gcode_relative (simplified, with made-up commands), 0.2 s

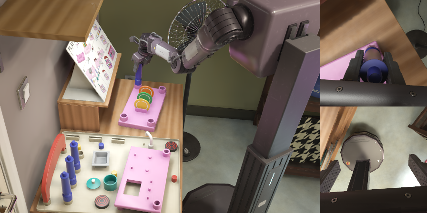R 407 -171 1221, 0 0 -100, 0 -100 0, 110. L 659 199 910, 29 8 -95, 28 -96 0, 31. Base. Camera -754 1027 1995, 64 -45 -63, -53 -85 7

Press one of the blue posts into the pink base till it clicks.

T1 G91 G1 X0.1 Y-0.3 Z-0.1
T2 G91 G1 X-0.1 Y-0.5 Z-7.0 A-0.2 B0.2 C0.0 S20.4
